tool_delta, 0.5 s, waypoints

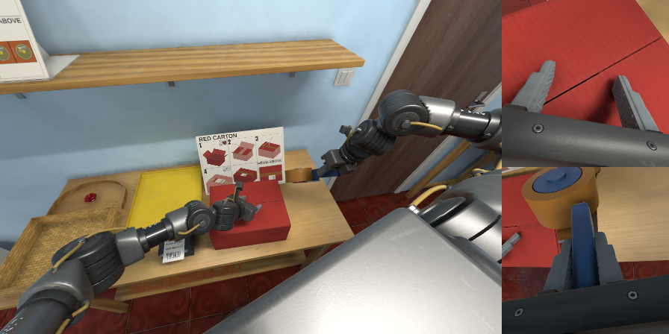R 253 497 425, -25 93 26, 95 18 26, 22. L 1 659 403, 40 67 62, 84 0 -55, 65. Base. Head -28 48. Camera 819, 0 74 67, 100 0 0

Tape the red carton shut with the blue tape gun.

R532477481506490501479 L496501503500499500500
